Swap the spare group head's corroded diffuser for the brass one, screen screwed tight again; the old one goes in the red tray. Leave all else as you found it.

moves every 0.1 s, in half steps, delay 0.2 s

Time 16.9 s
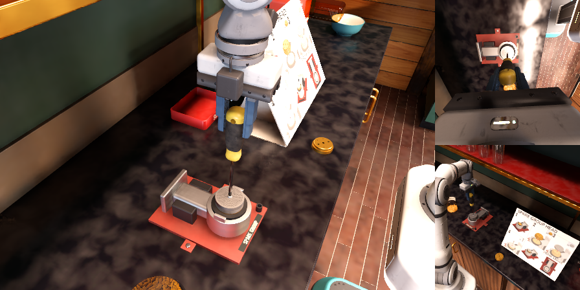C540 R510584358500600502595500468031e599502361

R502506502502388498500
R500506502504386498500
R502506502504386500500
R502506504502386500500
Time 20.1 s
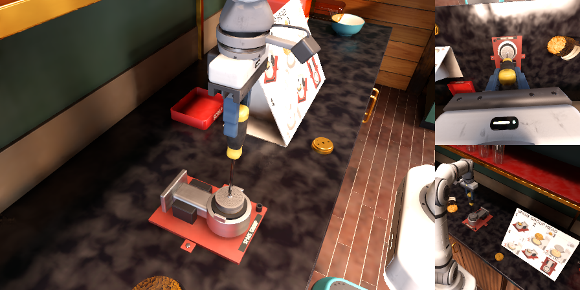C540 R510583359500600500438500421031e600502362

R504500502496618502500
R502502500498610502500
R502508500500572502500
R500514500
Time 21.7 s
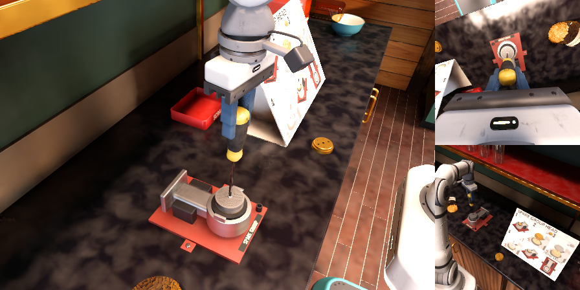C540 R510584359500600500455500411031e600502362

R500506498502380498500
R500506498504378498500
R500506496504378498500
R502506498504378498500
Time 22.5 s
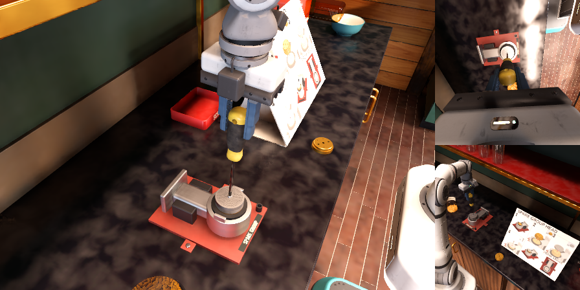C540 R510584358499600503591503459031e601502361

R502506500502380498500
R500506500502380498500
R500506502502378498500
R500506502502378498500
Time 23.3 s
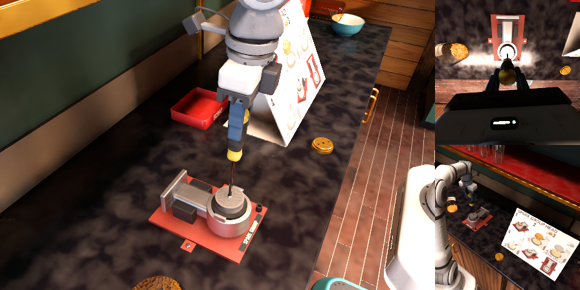C540 R511584358496600502522499597031e603501361

R500492498498590502500
R498498498498612502500
R498500498498618502500
R500500498498620502500
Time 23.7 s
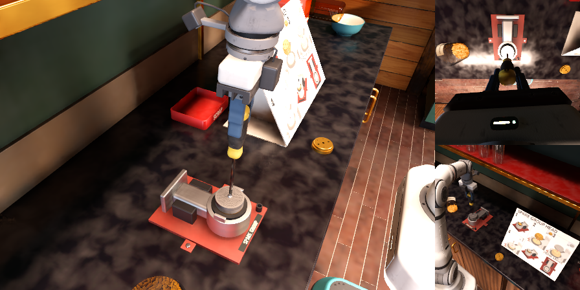C540 R511582358496600502548500588031e603501361

R498500498498618500500
R498500500498618500500
R498500500498618502500
R498498502498618502500
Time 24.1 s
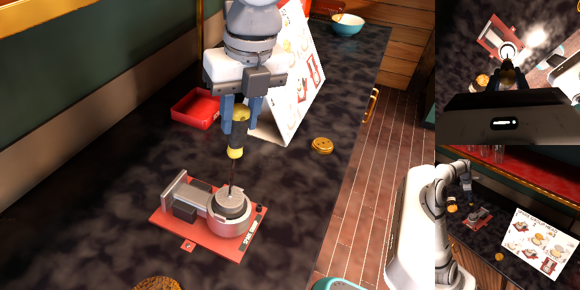C540 R511582358497600504598502522031e602501361

R498498500498618502500
R498498502498620502500
R498500502498620502500
R500500502496618502500
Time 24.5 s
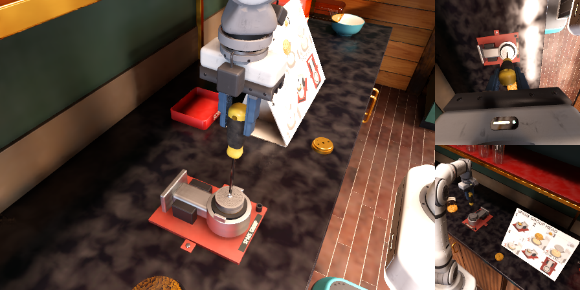C540 R510582358500600503581502441031e600502361

R500500502496618502500
R500498502498618502500
R500498502498618502500
R502500502498618502500
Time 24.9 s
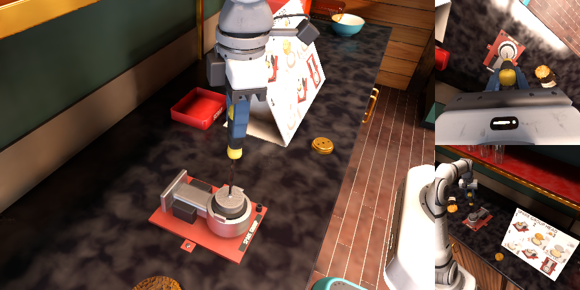C540 R510582358500600501508501400031e600502361

R502500502498620502500
R502498502498620502500
R502498502498618502500
R504500502496618502500
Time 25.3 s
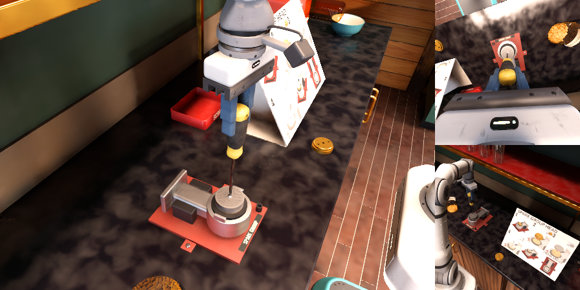C540 R510582359500600500430499429031e600502362

R504504500498610502500
R502510500498572502500
R500514500
R500510500500504500500
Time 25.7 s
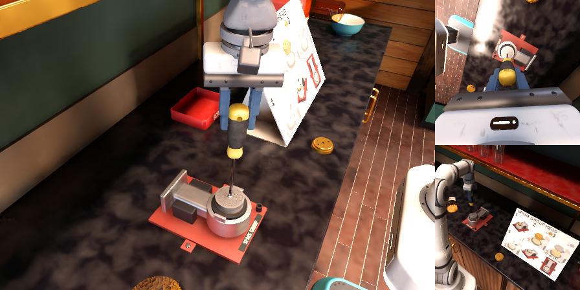C540 R510583359498600499401498511031e602501362

R500506500
hold
hold
R500506500502452498500
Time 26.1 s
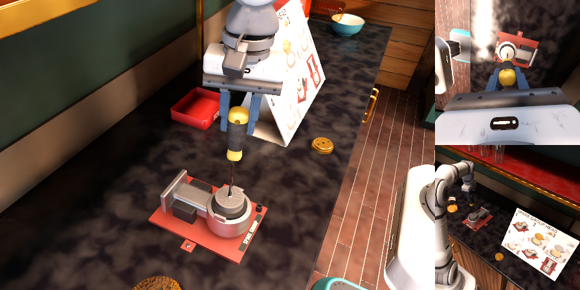C540 R510584359497600499401497517031e602501362

R498506500502404498500
R498506500502382498500
R498506500502380498500
R498506498504380498500
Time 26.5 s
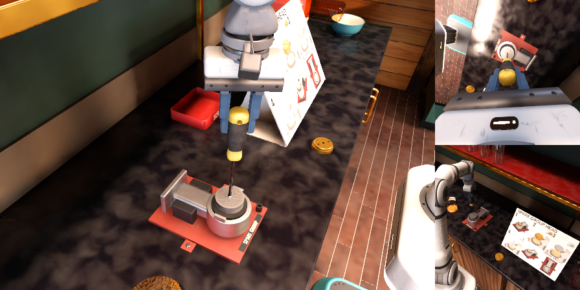C540 R510584359498600499401498485031e601501362

R498506498504380498500
R498506498504378498500
R498506498502378498500
R498506498504380498500
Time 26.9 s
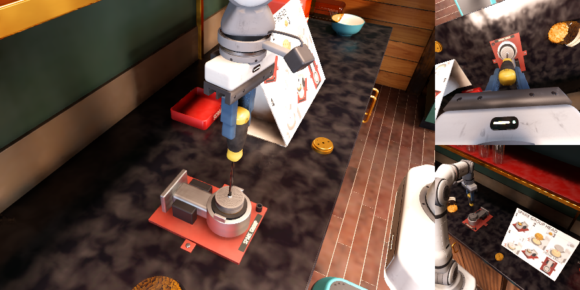C540 R510584359499600500446499416031e600502362

R500506496504380498500
R500506498504378498500
R500506498502378498500
R500506498502378498500
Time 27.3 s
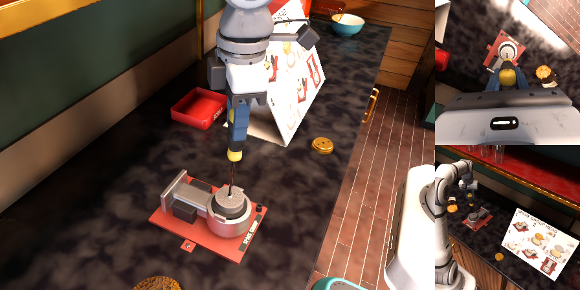C540 R510584358500600502538502408031e600502361

R502506498502380498500
R502506498502380498500
R502506500502378498500
R502506500502378498500
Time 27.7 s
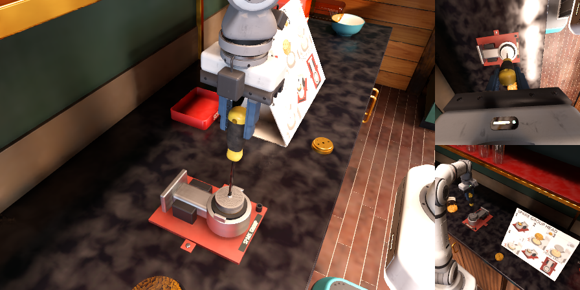C540 R510584358499600504591502459031e601502361

R502506500502378498500
R500506502502380498500
R500506502502380496500
R500506502502378498500
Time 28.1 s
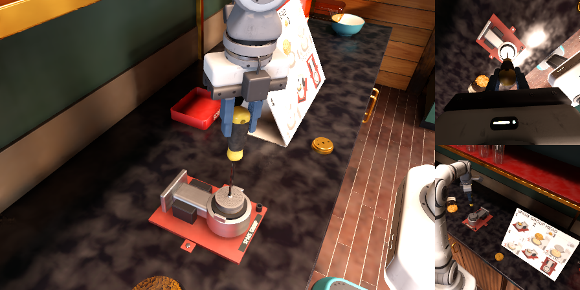C540 R511584358496600504586501552031e603501361

R500504502502386498500
R500496500500426498500
R500488500500478498500
R500486498498540500500
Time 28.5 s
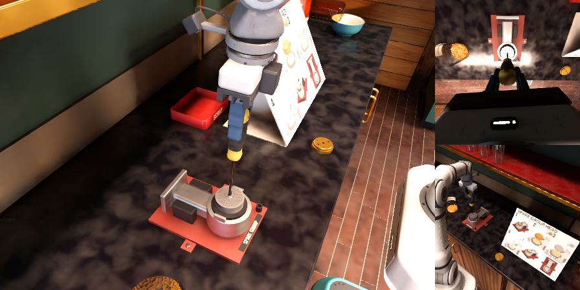C540 R511584359495600502529499596031e603501361

R502492498498590502500
R500498498498614502500
R498500498498618502500
R498500498498618502500
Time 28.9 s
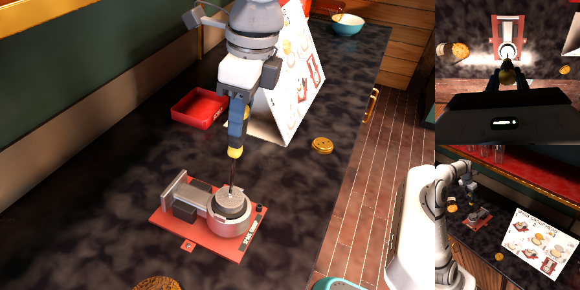C540 R511582358496600502557500582031e603501361

R498500498498618502500
R498500500498618500500
R498500500498620500500
R498500500498620502500
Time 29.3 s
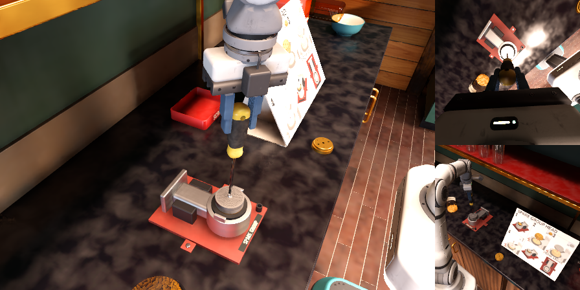C540 R511582358497600504597502522031e602501361

R498498500498618502500
R498498502498618502500
R498500502498618502500
R500500502498618502500
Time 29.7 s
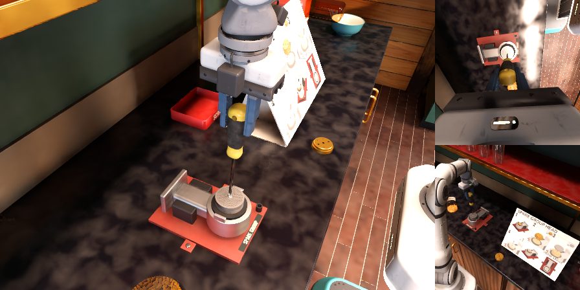C540 R510582358500600503581502441031e601502361

R500498502498618502500
R500498502496620502500
R500500502496620502500
R502500502498618502500
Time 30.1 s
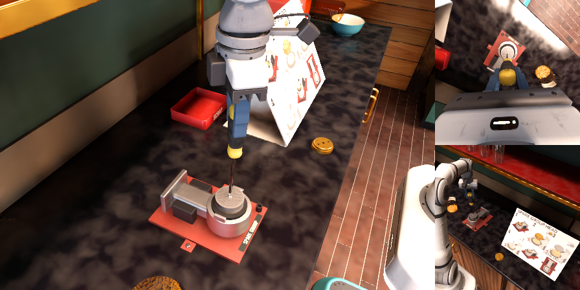C540 R510582358501600502508502400031e600502361

R502500502498618502500
R502500502498618502500
R502498502498618502500
R502500502498618502500
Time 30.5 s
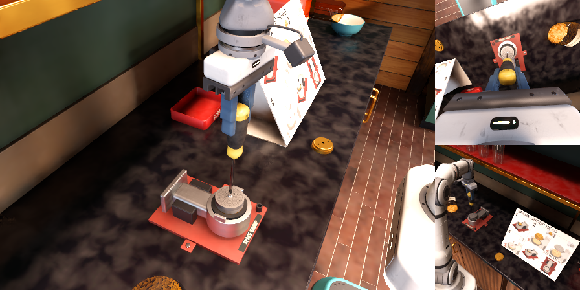C540 R510582359500600499430499429031e600502362

R502502500498612502500
R502510500498572502500
R502514500
R500510500500504500500
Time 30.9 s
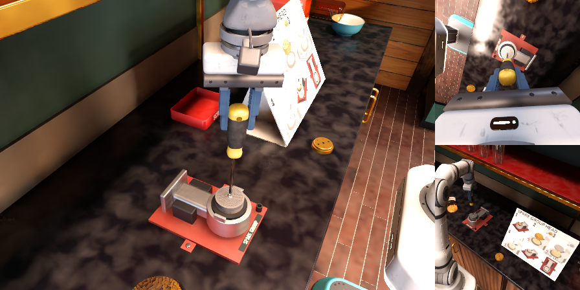C540 R510583359498600499401498512031e602501362

R500506500
hold
hold
R500506500502452498500
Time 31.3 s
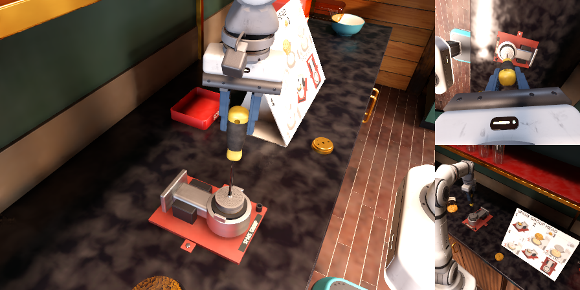C540 R510584359497600499401497517031e602501362

R498506500502404498500
R498506500502382498500
R498506498502380498500
R498506498504380498500
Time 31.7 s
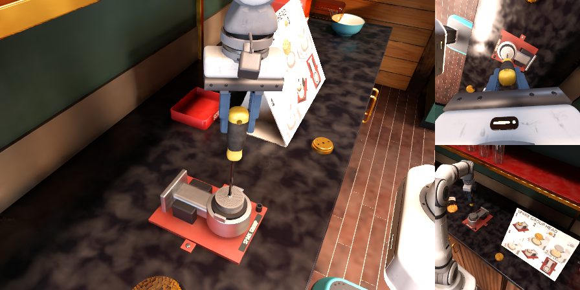C540 R510584359498600498403498475031e601502362

R498506498504378498500
R498506498502378498500
R498506498502380498500
R500506498504380498500
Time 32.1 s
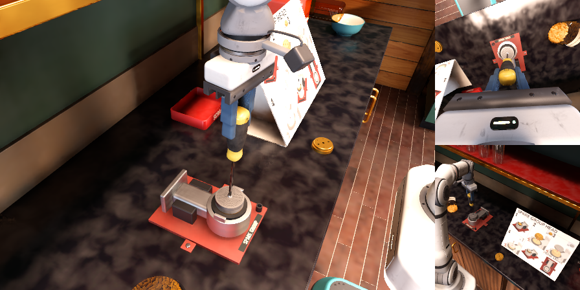C540 R510584359500600500446500416031e600502362

R500506496504378498500
R500506498502378498500
R500506498502378498500
R500506498502380498500
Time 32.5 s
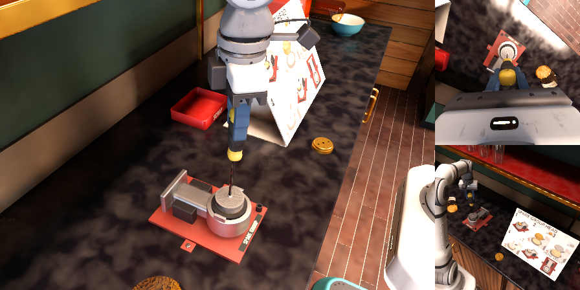C540 R510584358500600502539502408031e600502361

R502506498502380498500
R502506500502378498500
R502506500502378498500
R502506500502380498500
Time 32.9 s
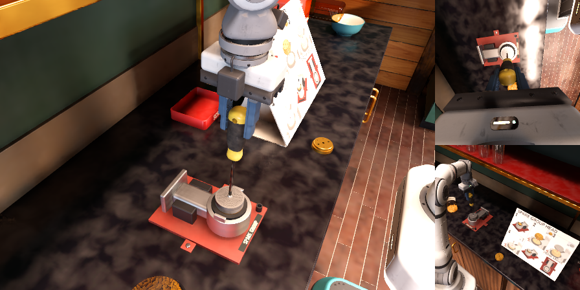C540 R510584358499600504591503459031e601502361

R500506500502380498500
R500506500502378498500
R500506502502378498500
R500506502502378498500
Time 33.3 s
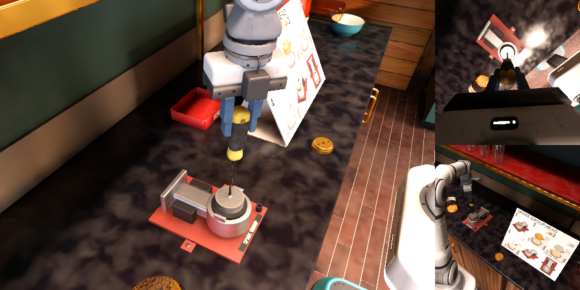C540 R511584358496600504586501551031e603501361

R500504502502388498500
R500496500502426498500
R500488500500478498500
R500486498498540500500
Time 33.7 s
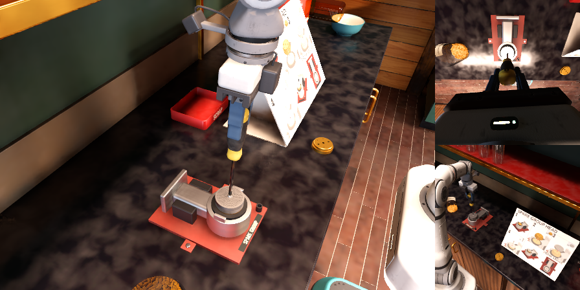C540 R511584359495600502530500596031e603501361

R500494498498590502500
R500498498498614502500
R500500498498618502500
R498500498498618502500
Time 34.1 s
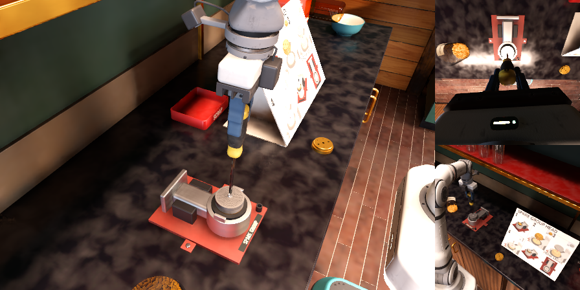C540 R511582358496600502548500588031e603501361

R498500498498618500500
R498500500498618500500
R498500500498618502500
R498498500498620502500
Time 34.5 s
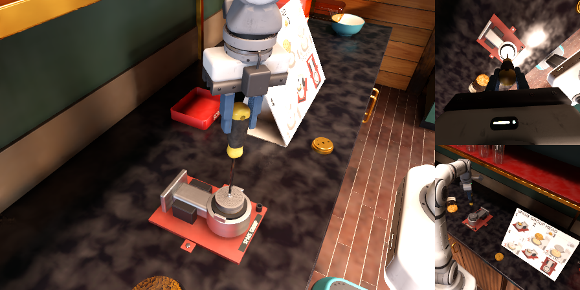C540 R511582358497600504598502522031e602501361

R498498500498620502500
R498498502498618502500
R500500502498618502500
R500500502496618502500
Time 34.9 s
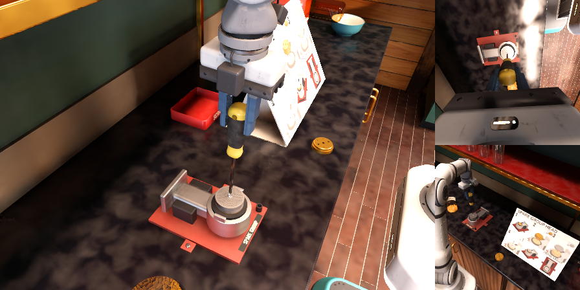C540 R510582358500600503580502441031e601502361

R500500502496618502500
R500500502498618502500
R500498502498620502500
R500498500498620502500
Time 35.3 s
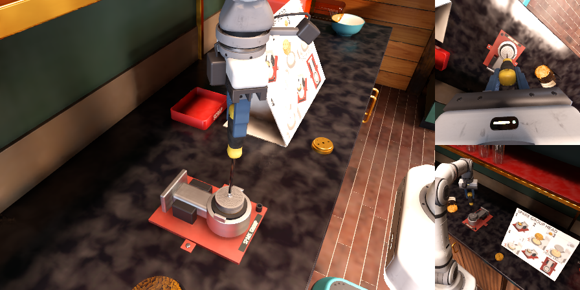C540 R510582358500600501508501400031e600502361

R502498502498618502500
R502500502498618502500
R502500502498618502500
R502500500498618502500
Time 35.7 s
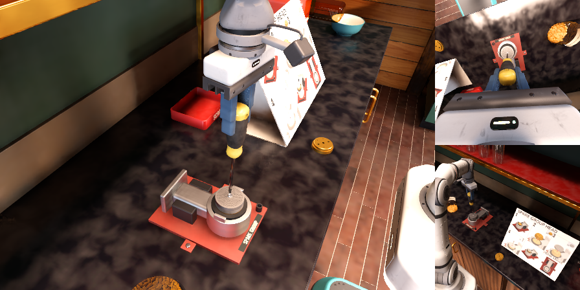C540 R510582359500600500430499429031e600502362

R502502500498612502500
R502508500498572502500
R502514500
R500512500500504500500
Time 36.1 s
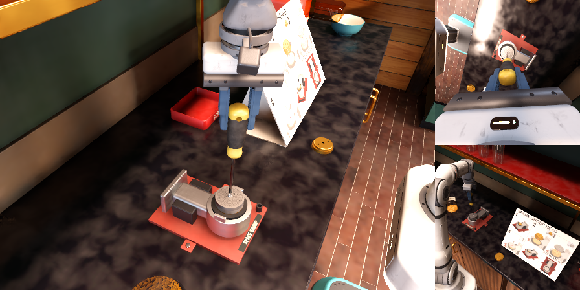C540 R510583359498600499401498512031e602501362

hold
hold
R500506500500452498500
R498506500502404498500
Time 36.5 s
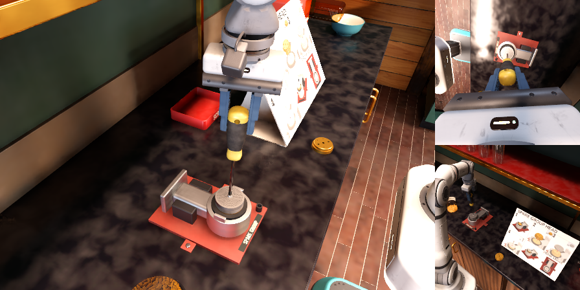C540 R510584359497600499401497517031e602501362

R498506500502382498500
R498506500502380498500
R498506500502380498500
R498506498504378498500
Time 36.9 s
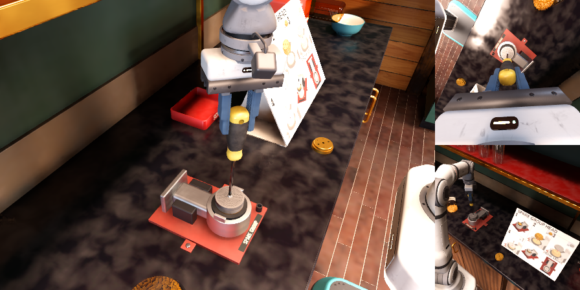C540 R510584359498600499406498465031e601502362

R498506498504378498500
R500506498504380498500
R500506498502380498500
R500506498502378498500
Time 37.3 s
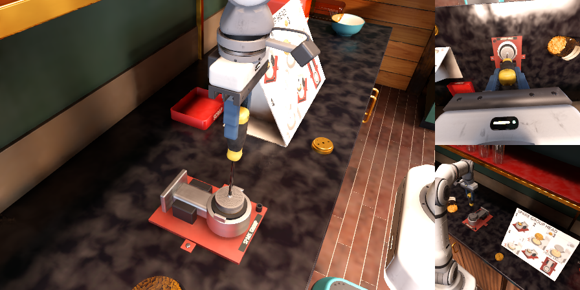C540 R510584358500600500476500403031e600502361

R500506498504378498500
R500506498504378498500
R500506498502380498500
R500506500502380498500
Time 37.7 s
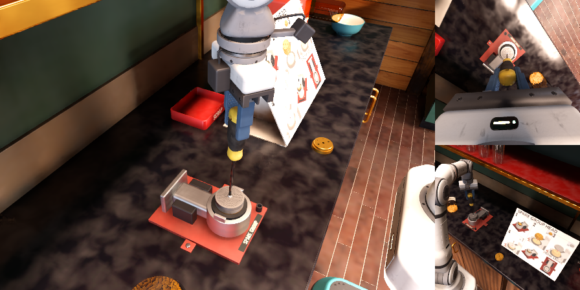C540 R510584358500600502548502412031e600502361

R500506500502378498500
R500506500502378498500
R500506500502380498500
R502506500502380498500
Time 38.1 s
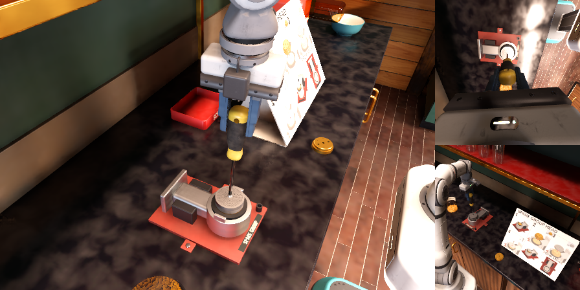C540 R510584358499600504598502479031e601502361

R502506500502378498500
R500506502502378498500
R500506502502378498500
R500504502502388498500
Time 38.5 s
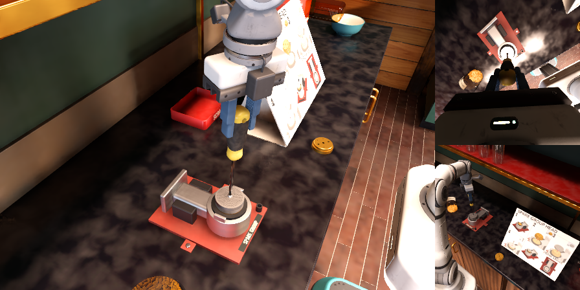C540 R511584358496600503573501569031e603501361

R500496500500428498500
R500488500500478498500
R500488498498540500500
R500492498498588502500
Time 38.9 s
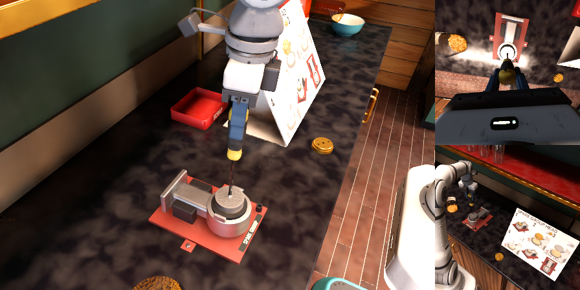C540 R511583359495600502520499598031e603501361

R500498498498612502500
R498500498498618502500
R498500498498620502500
R500500500498618500500
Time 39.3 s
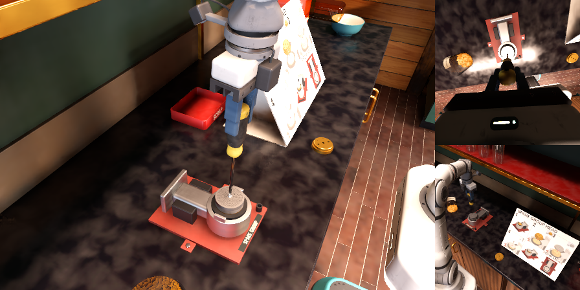C540 R511582358496600503565501576031e603501361

R500500500498618500500
R498498500498618502500
R498498500498618502500
R498498500498620502500
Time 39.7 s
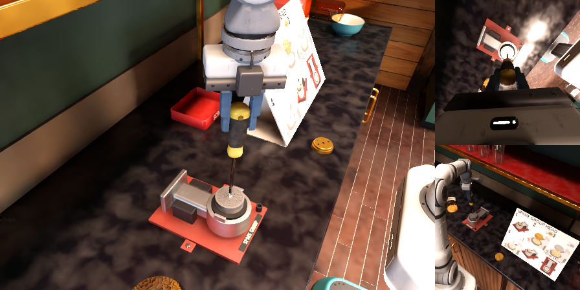C540 R510582358499600504600502490031e601501361

R498500502498620502500
R500500502498618502500
R500500502496618502500
R500500500496618502500
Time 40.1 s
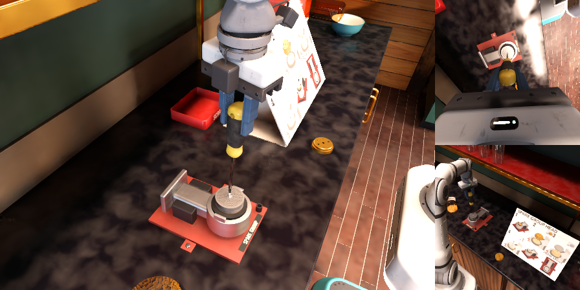C540 R510582358500600503558502418031e600502361

R500500502498618502500
R500498502498618502500
R502498502498620502500
R502498502498620502500
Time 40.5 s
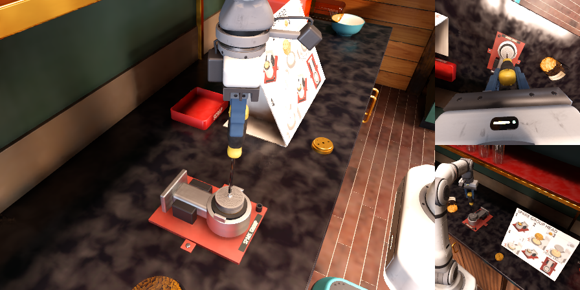C540 R510582358500600501487501401031e600502361

R502500500498618502500
R502500500496618502500
R502500500496618502500
R502502502498612502500
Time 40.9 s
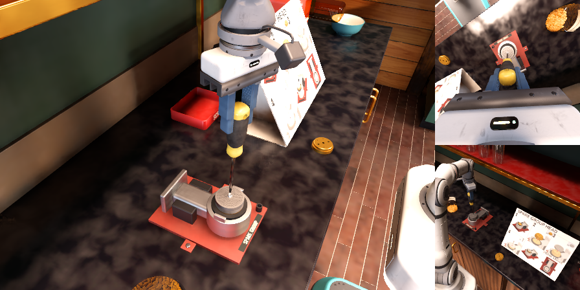C540 R510582359499600499411499454031e601502362

R500510500500572502500
R500514500
R500510500500504500500
hold
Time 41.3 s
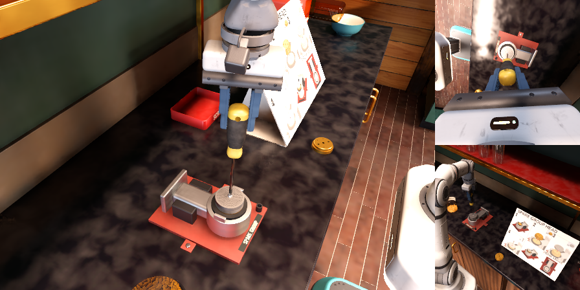C540 R510583359497600499401498515031e602501362

R500506500
hold
R500506500500492500500
R500506500500452498500
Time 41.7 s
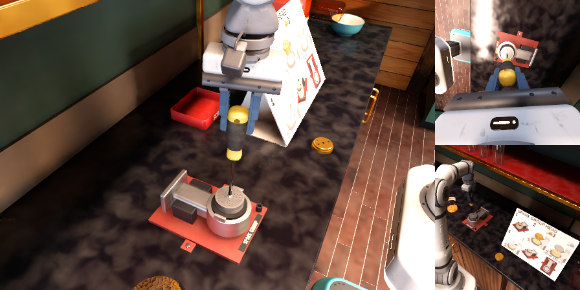C540 R510584359497600499402497517031e602501362

R498506500502408498500
R498506500502384498500
R498506498502380498500
R498506498504380498500
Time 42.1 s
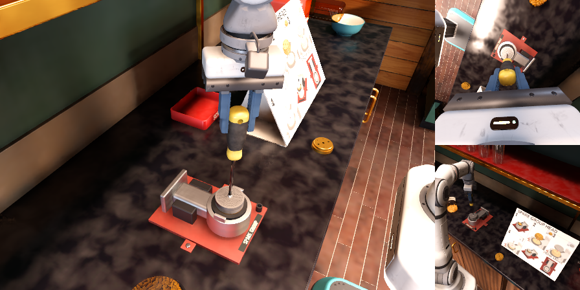C540 R510584359498600499403498475031e601501362

R498506498504378498500
R498506498502378498500
R500506500502380498500
R500506498502380498500
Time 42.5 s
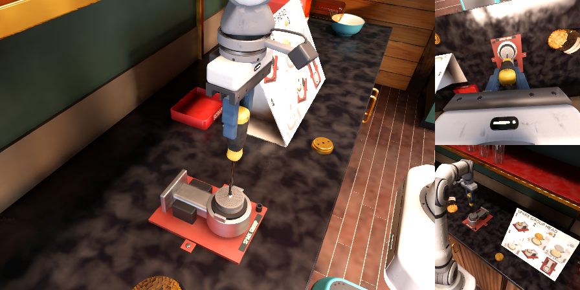C540 R510584358500600500456500410031e600502362

R500506498504378498500
R500506498504378498500
R500506498502378498500
R500506500502380498500
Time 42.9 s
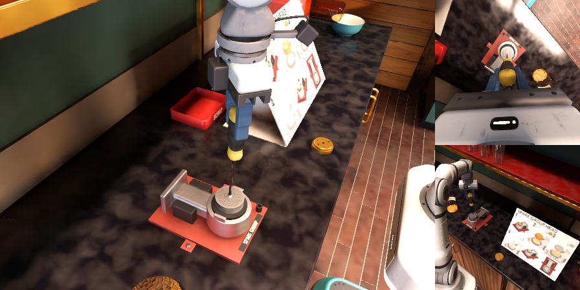C540 R510583358500600502548502412031e600502361

R500506500502380498500
R502506500502378498500
R502506500502378498500
R502506500502380498500
